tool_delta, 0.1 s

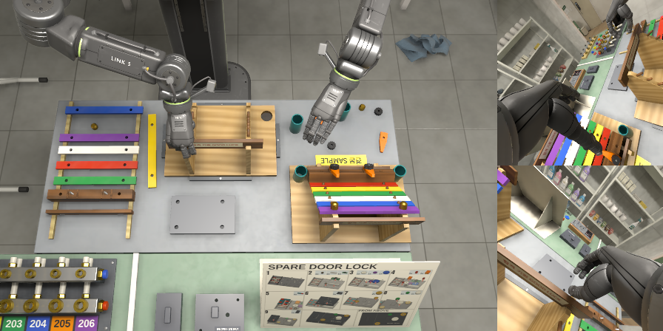R -138 973 402, 4 100 1, 1 1 -100, 21, tips 13 22 105, 19 56 105, 5 56 105, -8 33 56, -18 33 50. L 169 912 434, 0 99 -10, 56 9 82, 81, tips 13 10 103, 18 -89 104, 3 -90 105, -11 -90 102, -24 -88 86. Base. Camera 1246, 0 94 34, 100 0 0

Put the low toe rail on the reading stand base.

R429524505500499501501t500500500i500500500m500500500l500500500 L500500500500500500500 B500500500
